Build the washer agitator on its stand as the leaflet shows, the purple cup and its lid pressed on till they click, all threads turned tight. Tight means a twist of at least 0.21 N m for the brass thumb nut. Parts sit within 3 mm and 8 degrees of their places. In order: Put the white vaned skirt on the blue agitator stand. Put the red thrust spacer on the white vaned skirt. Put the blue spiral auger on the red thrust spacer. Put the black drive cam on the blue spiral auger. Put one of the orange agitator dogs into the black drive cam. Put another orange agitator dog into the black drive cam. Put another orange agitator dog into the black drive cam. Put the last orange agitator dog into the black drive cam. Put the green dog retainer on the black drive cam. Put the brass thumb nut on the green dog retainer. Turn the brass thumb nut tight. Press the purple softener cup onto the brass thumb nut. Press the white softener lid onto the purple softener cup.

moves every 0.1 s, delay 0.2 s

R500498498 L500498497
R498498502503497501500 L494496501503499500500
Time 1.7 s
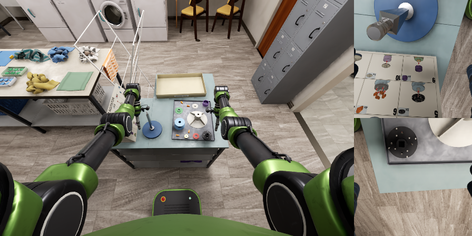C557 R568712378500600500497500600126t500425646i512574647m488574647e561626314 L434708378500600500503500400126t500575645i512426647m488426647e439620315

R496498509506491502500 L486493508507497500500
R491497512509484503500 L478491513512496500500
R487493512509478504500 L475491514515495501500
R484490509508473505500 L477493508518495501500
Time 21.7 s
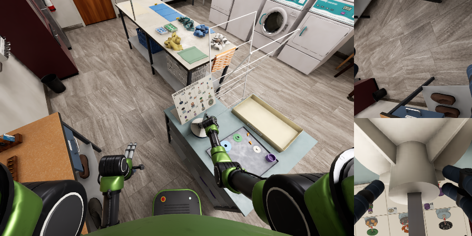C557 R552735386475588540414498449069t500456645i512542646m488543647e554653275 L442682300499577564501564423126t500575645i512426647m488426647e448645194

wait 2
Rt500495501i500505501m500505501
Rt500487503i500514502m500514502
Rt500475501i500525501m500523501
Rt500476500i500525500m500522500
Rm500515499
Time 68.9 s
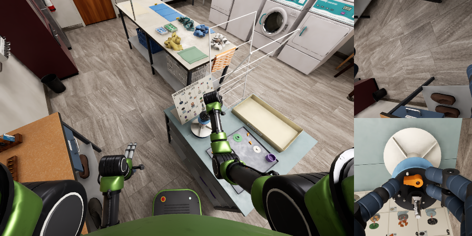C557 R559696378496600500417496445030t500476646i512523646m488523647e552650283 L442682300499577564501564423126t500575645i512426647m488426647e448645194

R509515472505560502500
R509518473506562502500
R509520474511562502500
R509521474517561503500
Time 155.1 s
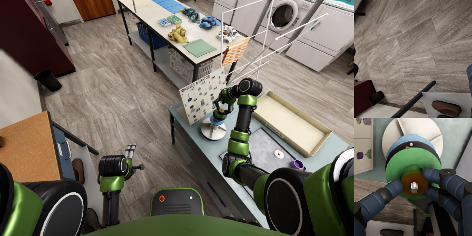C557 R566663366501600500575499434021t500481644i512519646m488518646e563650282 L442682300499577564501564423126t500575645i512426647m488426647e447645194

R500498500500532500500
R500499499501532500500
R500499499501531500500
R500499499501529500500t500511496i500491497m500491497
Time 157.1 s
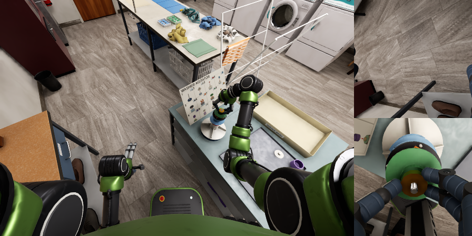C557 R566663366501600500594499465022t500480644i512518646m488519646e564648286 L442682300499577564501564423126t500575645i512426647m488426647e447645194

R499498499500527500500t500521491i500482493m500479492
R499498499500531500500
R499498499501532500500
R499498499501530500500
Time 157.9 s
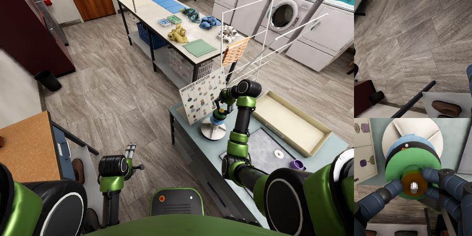C557 R566663366501600500566499425021t500480644i512518646m488519646e562650280 L442682300499577564501564423126t500575645i512426647m488426647e447645194

hold
hold
R500498499500510500500
R500498500500519500500
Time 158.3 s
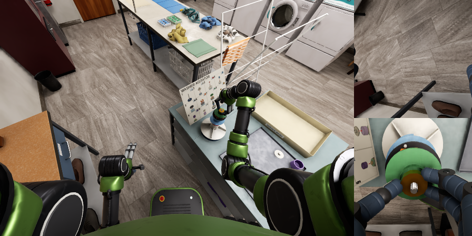C557 R566663366501600500564499423021t500480644i512518646m488519646e562651280 L442682300499577564501564423126t500575645i512426647m488426647e447645193

R500498500501527500500
R500498499501530500500
R500498499501531500500
R500498499500529500500t500516494i500487495m500484494
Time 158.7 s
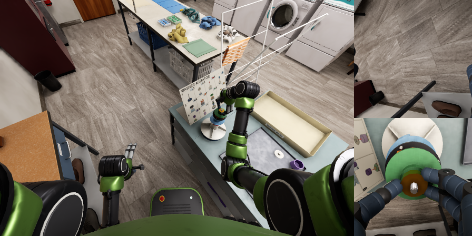C557 R566663366501600499548499412021t500480644i512518646m488519646e561651279 L442682300499577564501564423126t500575645i512426647m488426647e447645194

R500498499500521500500t500506499i500496499m500494499
R501498499t500499500i500501500m500501500
Rt500498500i500502500m500502500
Ri500502500
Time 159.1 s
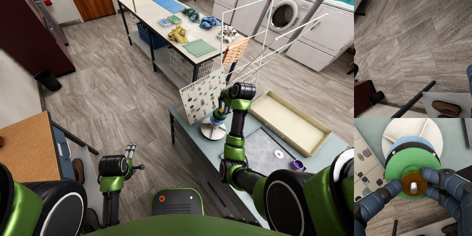C557 R566663366500600499521499402023t500479644i512518646m488520647e559652277 L442682300499577564501564423126t500575645i512426647m488426647e447645194

R500499499500501499500
R500499499500498499500
R499499499500482500500
R499500499500463500500
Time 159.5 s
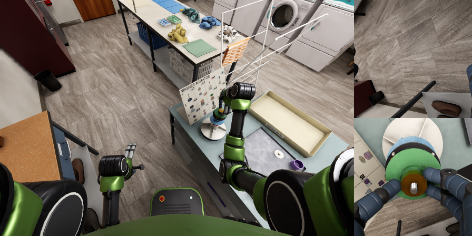C557 R566663367501600499519499402027t500477644i512520646m488522647e559652277 L442682300499577564501564423126t500575645i512426647m488426647e447645194

R499500499500447500500
R499500499500440500500
R499499499500437501500
R499499499500440501500t500497501i500501500m500496500
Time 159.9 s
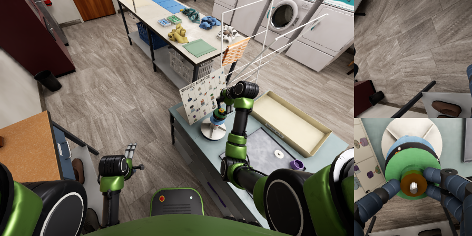C557 R566663366502600499554498416027t500477644i512521646m488522647e561651279 L442682300499577564501564423126t500575645i512426647m488426647e447645194

R499498500501456501500m500495500
R499498500501474501500m500498500
Rt500508498i500494499m500494498
Rt500519494i500486496m500487495
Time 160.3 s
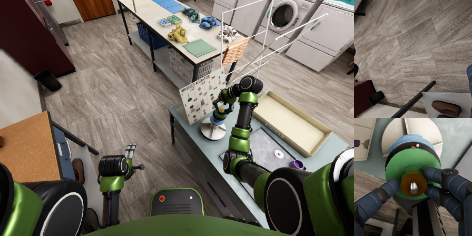C557 R566663366501600500592499460029t500475645i512521646m488520647e564648285 L442682300499577564501564423126t500575645i512426647m488426647e447645194

Rt500525490i500481493m500481492
R500499499500502500500t500519492i500484494m500483493
R500499499500510500500t500515495i500487496m500485495
R500499499500519500500t500514495
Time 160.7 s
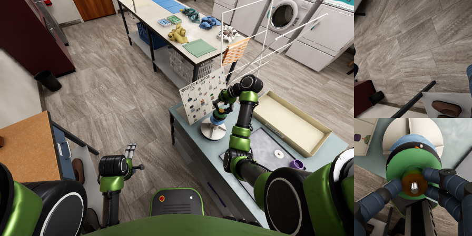C557 R566663366501600501594499466022t500480644i512519646m488519646e564648286 L442682300499577564501564423126t500575645i512426647m488426647e447645194

R500499499500527500500
R499499499500531500500t500516494i500487496m500484494
R499499498500532500500t500518493i500486495m500482493
R499499498500532500500t500521491i500484494m500480492
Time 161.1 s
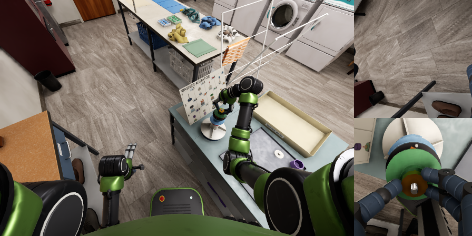C557 R566663367501600500585499448022t500480644i512517646m488519647e564649284 L442682300499577564501564423126t500575645i512426647m488426647e447645194

R499499498500532500500t500522491i500483494m500479492
R499499498501532500500
R499498498501533500500t500521491
R498499498501533500500
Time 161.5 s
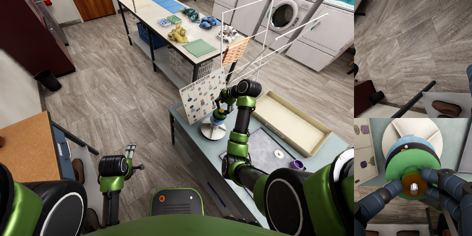C557 R566663366501600499559499420021t500480644i512517646m488519646e562651280 L442682300499577564501564423126t500575645i512426647m488426647e447645193

R498499498500532500500
R498499499500529500500t500516494i500488496m500484494
R498498499500521500500t500506498i500496498m500494498
Rt500499500i500501500m500501500
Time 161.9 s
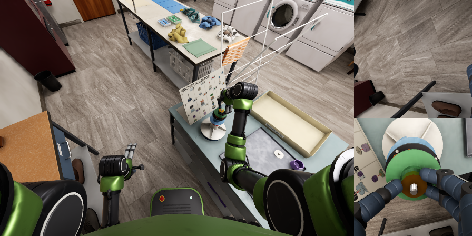C557 R566663366501600499529499404020t500480644i512516646m488520647e559652277 L442682300499577564501564423126t500575645i512426647m488426647e447645193

Rt500498500i500503500m500501500
R498499499t500497500i500503500m500502500
R499499499
R500500499500497500500t500499500
